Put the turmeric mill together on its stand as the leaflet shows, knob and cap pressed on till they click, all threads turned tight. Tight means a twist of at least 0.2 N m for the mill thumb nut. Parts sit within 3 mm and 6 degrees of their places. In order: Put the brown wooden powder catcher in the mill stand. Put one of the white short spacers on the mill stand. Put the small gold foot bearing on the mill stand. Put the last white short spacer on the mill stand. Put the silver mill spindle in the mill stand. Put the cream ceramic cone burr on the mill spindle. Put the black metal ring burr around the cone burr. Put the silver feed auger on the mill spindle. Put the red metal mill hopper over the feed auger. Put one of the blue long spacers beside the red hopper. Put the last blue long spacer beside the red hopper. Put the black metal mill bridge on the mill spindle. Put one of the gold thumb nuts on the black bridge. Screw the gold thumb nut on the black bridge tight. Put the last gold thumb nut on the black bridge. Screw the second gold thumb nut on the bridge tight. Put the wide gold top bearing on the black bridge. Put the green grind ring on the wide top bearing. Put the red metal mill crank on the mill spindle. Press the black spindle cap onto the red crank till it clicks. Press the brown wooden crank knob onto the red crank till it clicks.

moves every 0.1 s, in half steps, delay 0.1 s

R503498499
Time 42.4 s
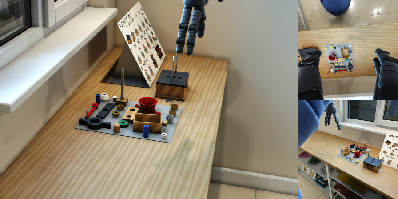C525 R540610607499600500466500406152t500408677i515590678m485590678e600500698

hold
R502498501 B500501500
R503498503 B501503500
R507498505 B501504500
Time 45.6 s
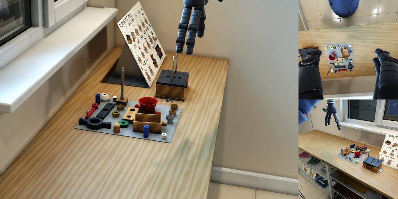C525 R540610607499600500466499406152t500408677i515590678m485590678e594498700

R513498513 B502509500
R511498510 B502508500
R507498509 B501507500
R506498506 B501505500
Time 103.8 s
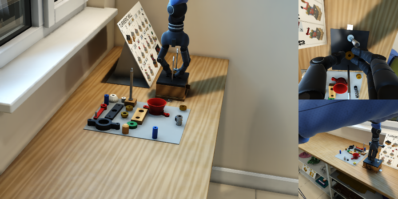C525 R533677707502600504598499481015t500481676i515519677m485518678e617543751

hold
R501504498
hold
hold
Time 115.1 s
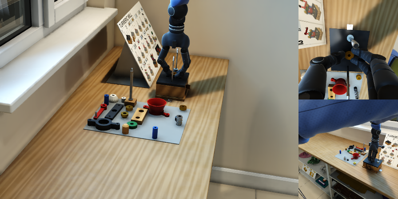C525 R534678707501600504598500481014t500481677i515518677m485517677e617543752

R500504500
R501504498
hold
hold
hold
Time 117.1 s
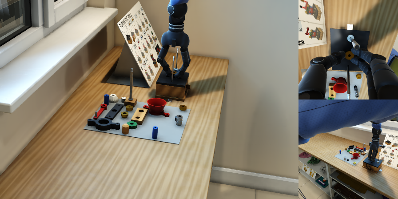C525 R533677707501600502598499481015t500481676i515518677m485518678e618544752

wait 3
R501498496
Rt500508497i500494498m500495499
Rt500503499i500498499m500498499
Rt500499500i500501500m500501500
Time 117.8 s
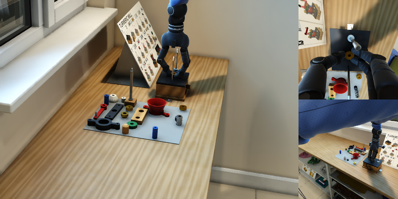C525 R533677707501600502598499481015t500481676i515519678m485518678e618544752

Rt500498500i500502500m500502500
Rt500496500i500503500m500504500
Rt500495500i500504500m500505500
Rt500491500i500507500m500508500
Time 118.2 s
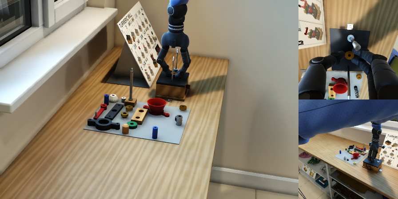C525 R533677707501600502598499481021t500478676i515522678m485521678e618544752

Rt500491500i500505500m500508500
Rt500492500i500503500m500507500
R501496498t500493501m500505500
Rt500497501m500501500
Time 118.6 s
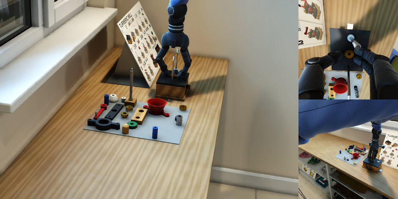C525 R533677707501600502598499481036t500470676i515527678m485529678e618544752

Rt500504499i500497499m500496499
Rt500510498i500494499m500492499
Rt500513497i500492498m500490498
hold
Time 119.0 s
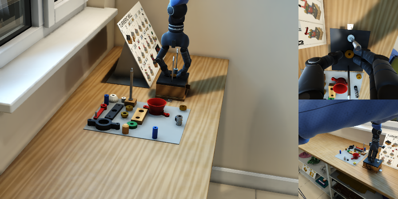C525 R533677707501600502598499481023t500477675i515522677m485523677e618544752

R501496496t500495502i500505501m500503501
R501484496m500506502
R501466498
R501438498e510468497
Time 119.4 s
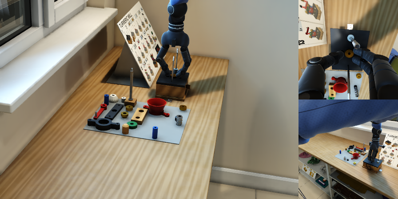C525 R533674707501600502598499481030t500473676i515526678m485525678e619542752

R499414496
R493402491
R485404488501498498500t500504500i500497500m500496500
R478422484501490498500t500505500i500496500m500495500
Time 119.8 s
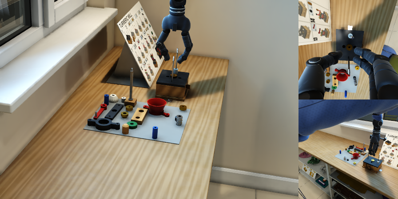C525 R532655706501600502598500482031t500473677i515526678m485526678e622532751

R474446483500480500500i500496500e484468478
R473462480498470499500t500501500i500499500m500499500
R470468477498464499500t500505499i500497500m500496499
R466474476498464499500t500501500i500499500m500499500
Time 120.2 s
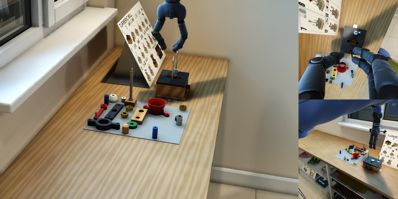C525 R525646702501600501600499502022t500477676i515523678m485522678e618526746

R463480472497462501500t500504499i500497499m500497499
R459484473497462501500t500498500i500499500m500501500
R459488471497462501500
R457492470499462502500e462492464
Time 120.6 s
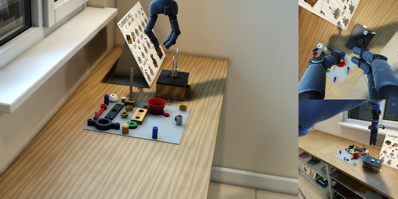C525 R517643697501600500595499530020t500478676i515521678m485520678e611523739

R458496469499464502500e459492460
R458498469497464501500
R457504470497462501500
R459510471498462499500
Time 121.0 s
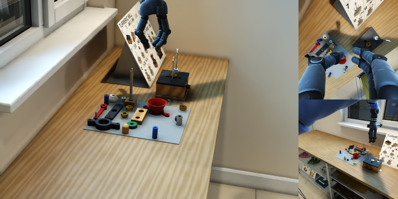C525 R507644691501600499583500556021t500477676i515521678m485521678e603522731

R457510470498464499500
R455514470497462501500
R458518469499462502500
R459522471500462500500
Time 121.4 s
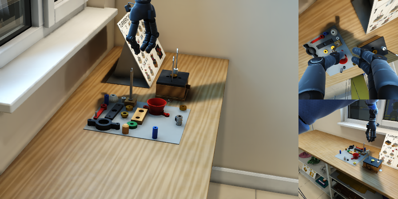C525 R498647685502600498564500577021t500477676i515521678m485521678e594523722

R461526472498464499500e456540468
R464528475497464501500e460546476
R467534478497464501500
R471536479500466500500
